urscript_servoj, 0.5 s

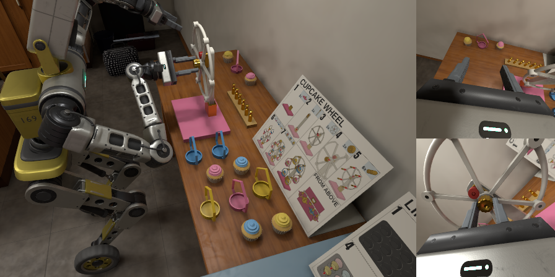R joints 53 6 -59 123 -29 -97 94, 487 -11 255, 100 -2 1, 0 -74 -67, 32. L joints 146 60 -117 122 -106 72 64, 484 255 301, 81 8 -58, 5 -100 -7, 70. Torso joints 236. Base. Camera 273 -897 768, 21 69 -70, 96 -29 0
servoj([0.9331, 0.1120, -1.0325, 2.1491, -0.5064, -1.6936, 1.6343]) # right
rq_move(180) # right
servoj([2.5479, 1.0490, -2.0393, 2.1376, -1.8435, 1.2636, 1.1131]) # left
rq_move(93) # left
set_torso([0.236])
set_base([0.000, 0.000, 0.0000])

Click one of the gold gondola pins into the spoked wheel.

servoj([0.8116, 0.0371, -0.9409, 2.1516, -0.5875, -1.6128, 1.9550]) # right
rq_move(191) # right
servoj([2.5478, 1.0480, -2.0394, 2.1369, -1.8434, 1.2634, 1.1129]) # left
